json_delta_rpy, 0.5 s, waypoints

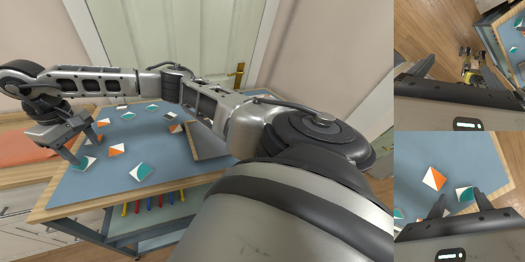R 502 -80 71, 1 0 -100, -41 91 0, 63. L 344 299 418, 0 0 -100, 0 -100 0, 110. Base. Head -54 41. Camera 90 -68 369, 44 -61 -65, -81 -59 0

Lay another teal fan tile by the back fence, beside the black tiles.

{"right": {"position": {"x": 16.5, "y": 21.5, "z": -20.5}, "rotation": {"roll": -0.3, "pitch": 0.4, "yaw": -1.0}}, "left": {"position": {"x": 0.3, "y": 0.0, "z": 0.2}, "rotation": {"roll": -0.1, "pitch": 0.0, "yaw": 0.0}}, "base": {"forward": -0.1, "left": 0.0, "turn_left": 0.0}}
